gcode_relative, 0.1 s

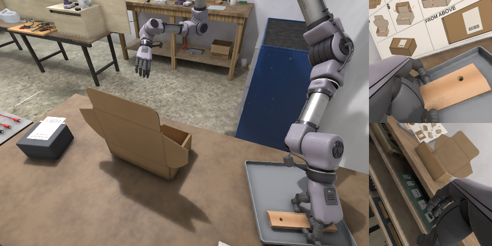R 400 -166 61, 29 15 -94, 39 88 26, 41, tips 15 19 125, 23 75 126, 5 75 125, -13 75 122, -34 75 109. L 336 731 4, 15 -1 -99, -47 -88 -6, 24, tips 14 -19 108, 23 -72 109, 5 -44 66, -12 -41 58, -27 -38 54. Base. Camera 715 713 561, -39 -61 -69, -85 53 1

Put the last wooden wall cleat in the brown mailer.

T1 G91 G1 X0.0 Y0.0 Z0.0 A0.0 B0.0 C0.0 S40.8
T2 G91 G1 X-0.3 Y0.8 Z2.9 A0.0 B0.0 C0.0 S9.1
T2 M100 (index) 1.0 -0.9 0.2
T2 M100 (middle) 0.0 0.0 -1.9
T2 M100 (ring) -0.1 -0.9 -1.8
T2 M100 (little) -0.1 -0.3 -1.2
